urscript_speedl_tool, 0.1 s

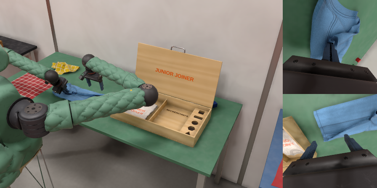R -303 1029 1606, 9 98 15, -87 0 49, 90. L -535 1143 1711, 25 87 43, 42 -50 76, 3. Base. Camera 1172, 0 56 83, 100 0 0

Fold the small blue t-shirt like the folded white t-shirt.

speedl(in_tool([0.000, 0.000, 0.000, 0.00, 0.00, 0.00]), a=5) # right
rq_move(46) # right
speedl(in_tool([0.000, 0.000, 0.000, 0.00, 0.00, 0.00]), a=5) # left
rq_move(214) # left
set_base([0.000, 0.000, 0.00])
